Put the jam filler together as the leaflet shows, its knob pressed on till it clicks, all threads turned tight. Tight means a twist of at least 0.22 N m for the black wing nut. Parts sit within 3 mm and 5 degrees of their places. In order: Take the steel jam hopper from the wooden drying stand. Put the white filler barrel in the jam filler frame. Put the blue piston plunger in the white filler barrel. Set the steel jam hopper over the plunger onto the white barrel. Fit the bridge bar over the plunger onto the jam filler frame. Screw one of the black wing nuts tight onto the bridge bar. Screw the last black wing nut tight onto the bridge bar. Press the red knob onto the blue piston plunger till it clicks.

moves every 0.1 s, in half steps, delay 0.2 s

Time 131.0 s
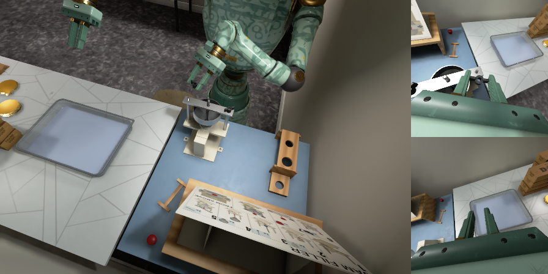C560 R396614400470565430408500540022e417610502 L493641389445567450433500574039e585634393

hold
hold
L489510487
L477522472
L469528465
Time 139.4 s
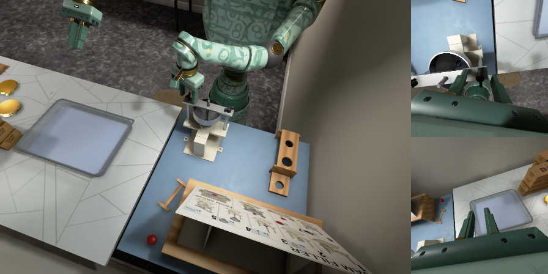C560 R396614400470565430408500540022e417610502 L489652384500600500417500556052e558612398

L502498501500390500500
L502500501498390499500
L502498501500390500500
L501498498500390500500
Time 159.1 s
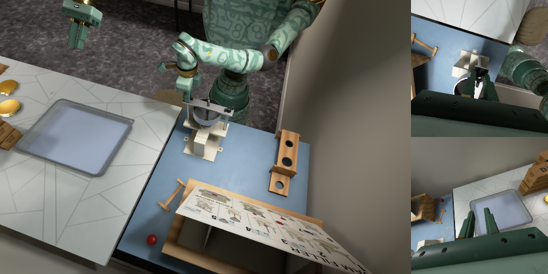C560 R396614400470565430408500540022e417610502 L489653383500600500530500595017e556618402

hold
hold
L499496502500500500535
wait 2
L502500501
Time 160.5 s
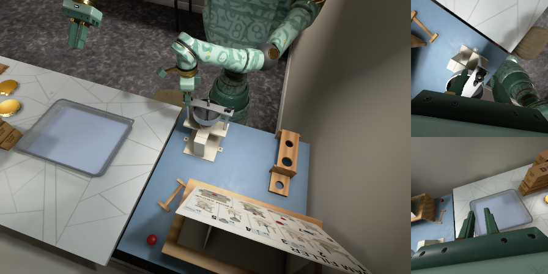C560 R396614400470565430408500540022e417610502 L489653383500600500479500598052e557616400

L500498500500390500500
L502500501498390499500
L502500501498392499500
L502498501499392502500
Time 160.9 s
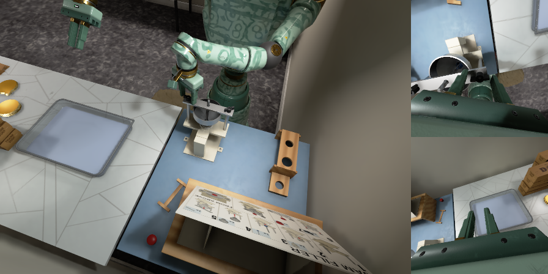C560 R396614400470565430408500540022e417610502 L488653383500600500422500563052e558613399

L500498500499390502500
L500498500500390500500
L502498501500392500500
L502498501500392500500
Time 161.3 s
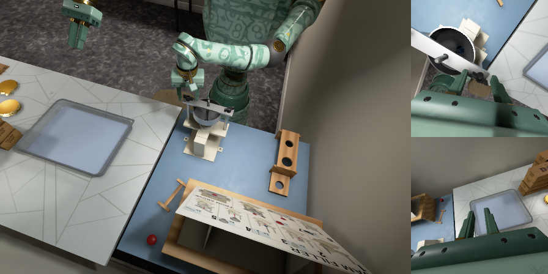C560 R396614400470565430408500540022e417610502 L488653383500600500402500479052e559608397

L502500501500390500500
L502498501500390500500
L502498501498392499500
L500498500497392501500
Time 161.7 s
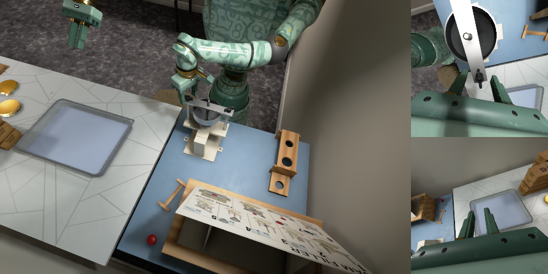C560 R396614400470565430408500540022e417610502 L489653383500600500438500422052e559606396

L500500500499390502500
L503498499499390502500
L502498501500390500500
L500498500500392500500
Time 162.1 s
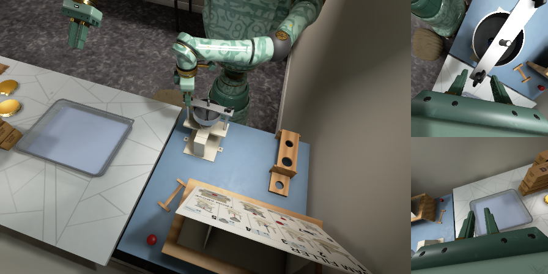C560 R396614400470565430408500540022e417610502 L488653383500600500521500402052e560601395

L499500502500394500500
L502498501500412500500
L502498501499434502500
L502498501499462502500
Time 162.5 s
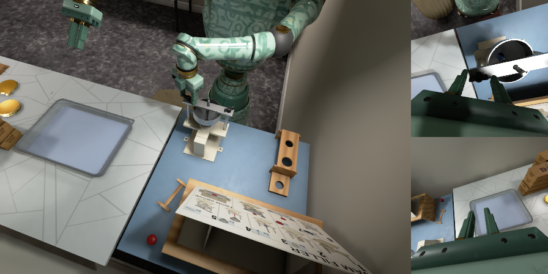C560 R396614400470565430408500540022e417610502 L488653384501600500583500444052e560597396

hold
hold
hold
L500500500500502500460
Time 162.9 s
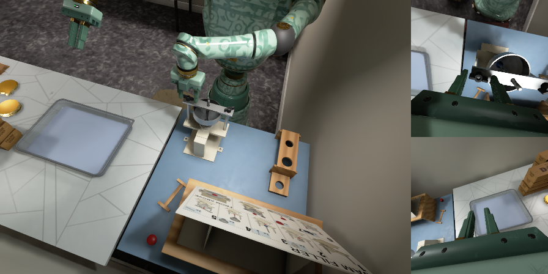C560 R396614400470565430408500540022e417610502 L489653384500600500593500465052e560596395

L500500500500500500460
L503498499500500500460
hold
L504498498500512500500
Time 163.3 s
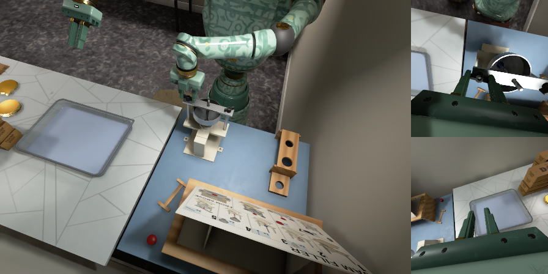C560 R396614400470565430408500540022e417610502 L488653384500600500593500464039e560596395

L504498498500530500500
L504498498501554498500
L503498499501578498500
L503498499501594498500
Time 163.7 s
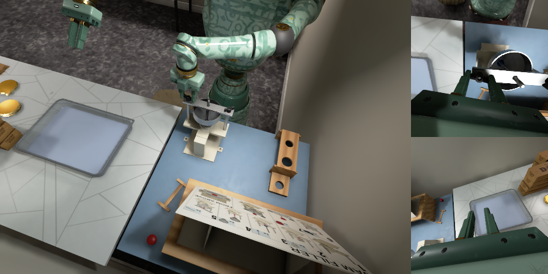C560 R396614400470565430408500540022e417610502 L488653384500600500588500452039e560596395

L503498499501600498500
L504498498501600498500
L504498498501600498500
L503498499501600498500
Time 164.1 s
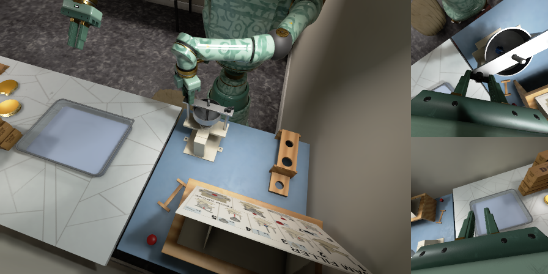C560 R396614400470565430408500540022e417610502 L488653384500600500531500405039e560601396

L503498499501600498500
L503498499501600498500
L503498499501598498500
L503498499501590498500
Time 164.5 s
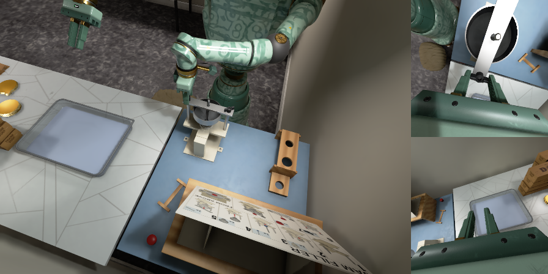C560 R396614400470565430408500540022e417610502 L488653384500600500461500408039e560605396

L503498499501574498500
L503498499501550498500
L503498499501524498500
hold
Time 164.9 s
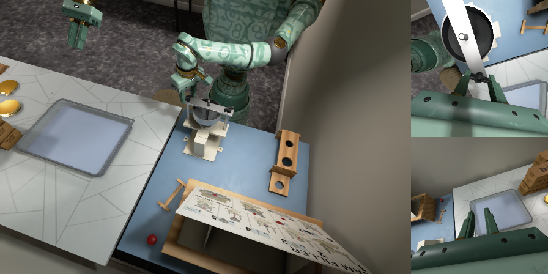C560 R396614400470565430408500540022e417610502 L488653384499600499420499441039e559608397

hold
L503498499501500498513
hold
hold
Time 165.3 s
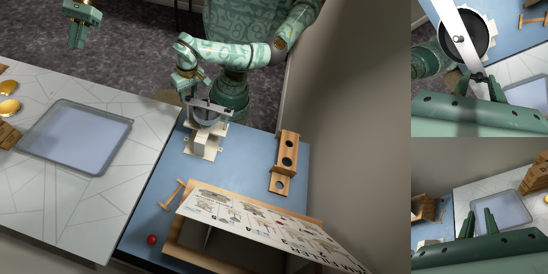C560 R396614400470565430408500540022e417610502 L488653384499600499417499444048e559608397

hold
L501498503500496500500
L501500503500484500500
L502500501500466500500
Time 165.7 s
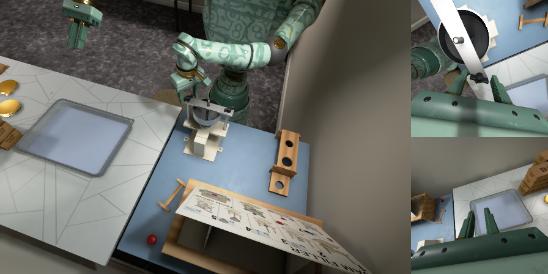C560 R396614400470565430408500540022e417610502 L488653383500600500418500443052e559608397

L500500500500434500500
L500498500500408500500
L502498501500396500500
L502498501500394500500
